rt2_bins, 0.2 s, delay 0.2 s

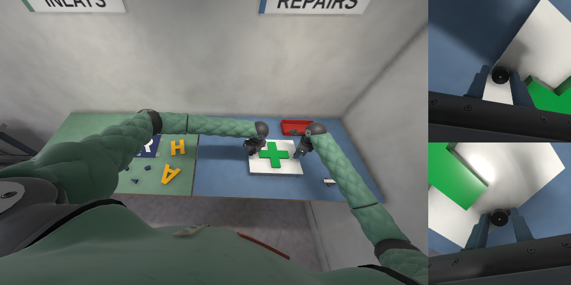R 703 -348 67, 0 1 -100, 93 -37 0, 37. L 654 -90 65, 0 0 -100, 51 -86 0, 37. Base. Camera 136 12 858, 56 13 -82, 22 -98 0

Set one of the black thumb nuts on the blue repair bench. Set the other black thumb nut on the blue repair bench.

0 128 128 128 129 128 126 215 128 128 128 128 128 125 215 128 128 128
